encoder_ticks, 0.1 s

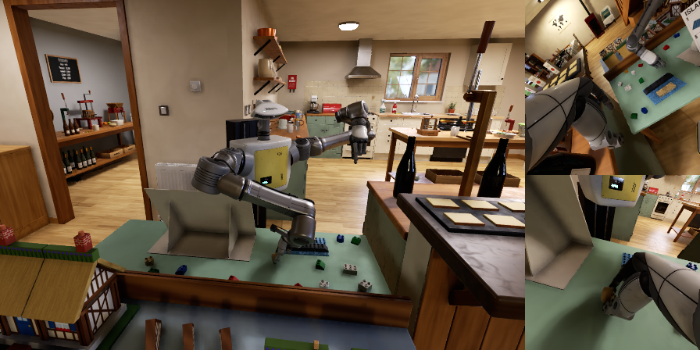R joints 87 62 -96 102 138 -83 -78, 476 -263 31, -31 -27 -91, -64 77 0, 15, tips 15 27 134, 17 69 136, 7 48 73, -11 44 64. L joints 74 83 -27 137 108 -78 35, 461 200 340, 0 0 -100, -71 71 0, 34, tips 13 -16 134, 16 -85 135, 7 -47 80, -11 -44 71. Torso joints 551. Base. Camera 1141 -847 637, -75 58 -30, 61 79 0
3036,2754,956,3210,3615,1108,1164,15,15,27,134,17,69,136,7,48,73,-11,44,64,2890,2995,1743,3611,3272,1157,2444,34,13,-16,134,16,-85,135,7,-47,80,-11,-44,71,551,0,0,2048

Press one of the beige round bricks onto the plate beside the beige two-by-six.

3010,2862,994,3317,3579,1244,1067,0,16,45,130,18,52,130,7,48,70,-11,45,61,2889,2994,1741,3612,3269,1158,2444,34,13,-16,134,16,-86,135,7,-47,80,-11,-44,70,552,0,0,2048
